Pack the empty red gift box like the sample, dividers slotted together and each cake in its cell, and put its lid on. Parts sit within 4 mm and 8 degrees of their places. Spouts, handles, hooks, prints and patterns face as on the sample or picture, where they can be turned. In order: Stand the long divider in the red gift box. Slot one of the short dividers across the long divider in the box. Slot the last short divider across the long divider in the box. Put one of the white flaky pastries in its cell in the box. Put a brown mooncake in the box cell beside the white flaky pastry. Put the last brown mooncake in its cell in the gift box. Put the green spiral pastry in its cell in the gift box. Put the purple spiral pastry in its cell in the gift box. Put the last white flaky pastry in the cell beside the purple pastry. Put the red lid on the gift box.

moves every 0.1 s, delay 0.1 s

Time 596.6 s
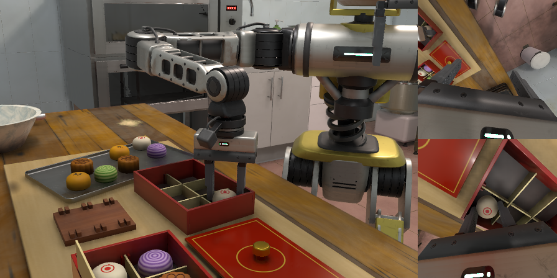C517 R507586434500600500402500520045e464522491 L578520412500600500596500472110e648483422

R500501500500500500505
hold
hold
hold
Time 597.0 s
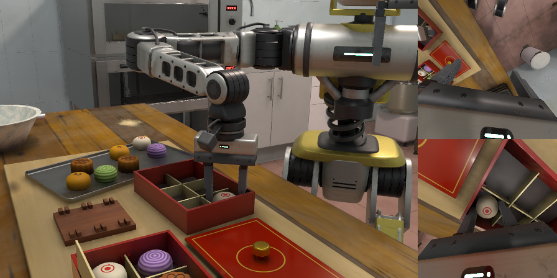C517 R507587434500600500402500520050e464523491 L578520412500600500596500472110e648483422

hold
R500488500
R499475501
R493466506500502500500
R485466514500504500508
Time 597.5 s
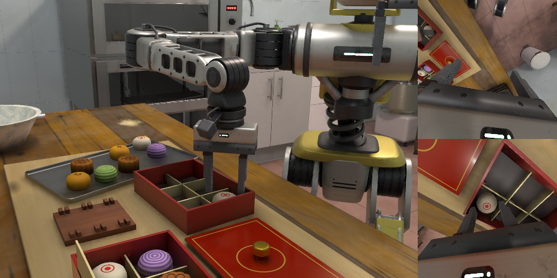C517 R507580434500600499402500520050e463521491 L578520412500600500596500472110e648483422

R474477524500506500500
R465491533501508500500
R460498537501509500500
R459500537500508500500
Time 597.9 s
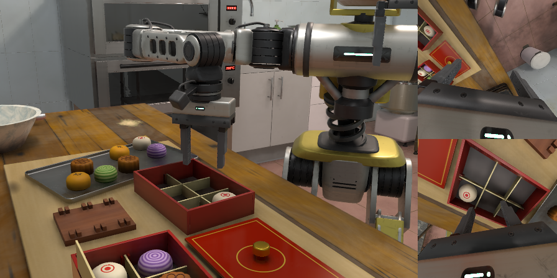C517 R495572445500600500405500530058e460519506 L578520412500600500596500472110e648483422

R459500537500508500500
R459500537501508500500
R459500537501508501500
R459501538500508501500
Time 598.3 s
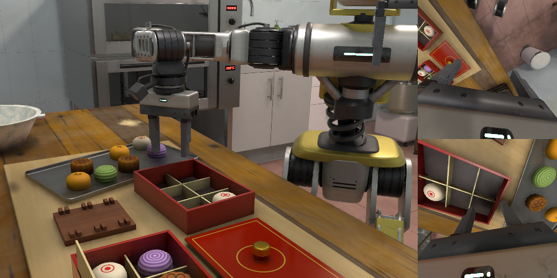C517 R477572461500600500409501541058e460522529 L578520412500600500596500472110e648483422

R459501537500508500500e514508542
R460502537500508500500e515509535
R464507534501508500500e514508530
R468513529501508500500e512505524
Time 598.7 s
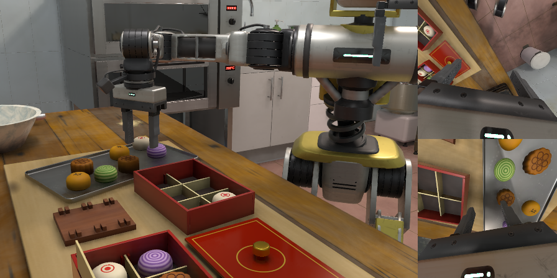C517 R460573477500600499414501551058e466525547 L578520412500600500596500472110e648483423

R479517518500506501500
R490516509500503501500
R497510503
hold
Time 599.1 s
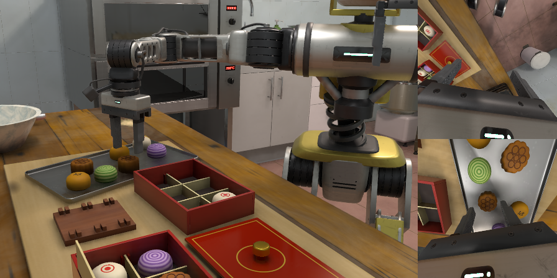C517 R453579484500600500418500557058e469526554 L578520412500600500596500472110e648483422

hold
hold
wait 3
R501509500500501500500
R501518500
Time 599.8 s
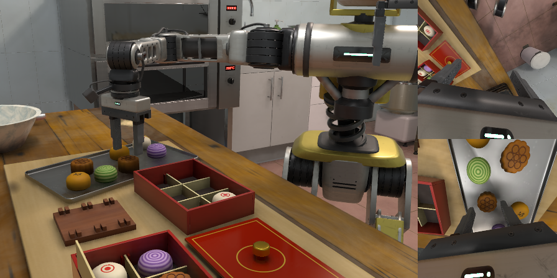C517 R453580484500600500418500557058e469526554 L578520412500600500596500472110e648483422

R501519500
R500515500
R500508499
R500503500
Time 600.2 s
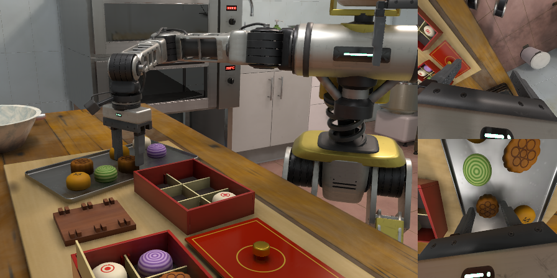C517 R453587484500600500419500558058e469526554 L578520412500600500596500472110e648483422

hold
R500500500500500500489
R500500500
hold
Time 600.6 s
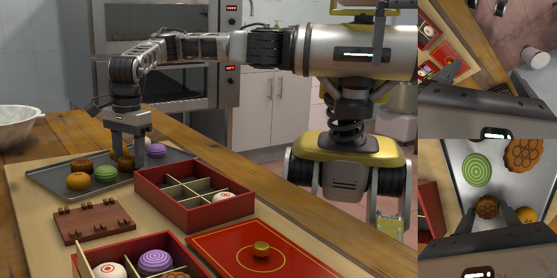C517 R453587484500600500419500558058e469526554 L578520412500600500596500472110e648483422

hold
hold
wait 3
R500489500
R500477499
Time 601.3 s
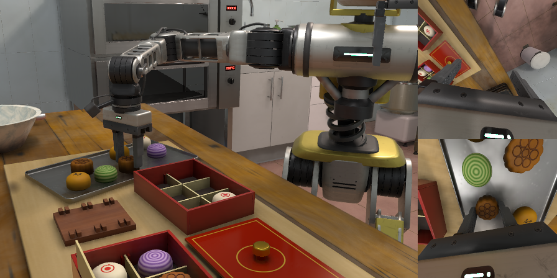C517 R453587484500600500418500558048e469526554 L578520412500600500596500472110e648483422

R503468496500498500500
R507467490501496499500
R515475477501494499500
R523485464500493500500
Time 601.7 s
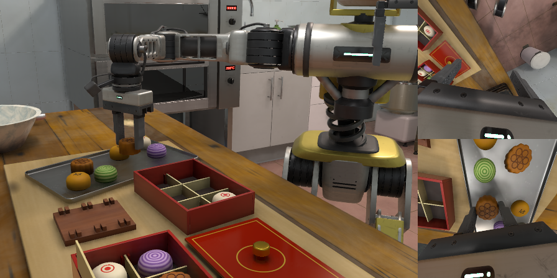C517 R455574481500600500416500555048e468525552 L578520412500600500596500472110e648483422

R529494457500492500500
R530498456500491500500
R530500456500491500500
R529500456500492500500
